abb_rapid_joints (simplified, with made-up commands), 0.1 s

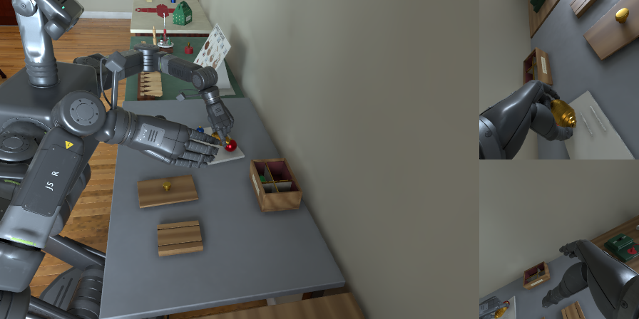R joints 77 72 -25 137 83 -77 110, 387 -190 398, 32 77 -55, 91 -41 -4, 96, tips 15 -12 123, 21 106 124, 4 106 125, -13 107 122, -28 104 102. L joints 71 72 -68 116 82 -62 -24, 442 291 93, 13 25 -96, -48 86 16, 45, tips 15 -5 124, 15 -85 125, 6 -45 62, -10 -43 56, -22 -42 51. Torso joints 251. Base. Camera 458 -798 782, 5 81 -58, 100 -1 7
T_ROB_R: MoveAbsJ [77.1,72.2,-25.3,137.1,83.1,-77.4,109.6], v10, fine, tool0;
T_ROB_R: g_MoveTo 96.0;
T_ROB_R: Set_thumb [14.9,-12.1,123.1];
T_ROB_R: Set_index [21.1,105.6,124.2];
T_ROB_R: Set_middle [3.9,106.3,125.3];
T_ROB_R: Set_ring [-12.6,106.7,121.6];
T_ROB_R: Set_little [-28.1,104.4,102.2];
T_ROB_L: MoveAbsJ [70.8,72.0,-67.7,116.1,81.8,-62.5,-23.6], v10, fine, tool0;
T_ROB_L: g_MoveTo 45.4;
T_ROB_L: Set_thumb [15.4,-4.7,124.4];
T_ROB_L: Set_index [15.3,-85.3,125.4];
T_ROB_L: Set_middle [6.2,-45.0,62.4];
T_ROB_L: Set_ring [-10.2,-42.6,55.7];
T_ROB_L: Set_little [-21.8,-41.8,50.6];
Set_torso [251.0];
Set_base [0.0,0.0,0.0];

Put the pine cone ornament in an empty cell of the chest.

T_ROB_R: MoveAbsJ [77.3,72.1,-25.2,137.0,83.2,-77.5,109.6], v10, fine, tool0;
T_ROB_R: Set_thumb [14.9,-12.0,123.1];
T_ROB_L: MoveAbsJ [74.2,66.0,-68.8,114.1,73.1,-66.6,-0.2], v300, fine, tool0;
T_ROB_L: g_MoveTo 30.0;
T_ROB_L: Set_thumb [15.5,-16.4,124.4];
T_ROB_L: Set_index [15.9,-74.4,125.1];
T_ROB_L: Set_middle [6.3,-45.0,62.3];
T_ROB_L: Set_ring [-10.4,-42.9,55.7];
T_ROB_L: Set_little [-21.4,-41.7,50.5];
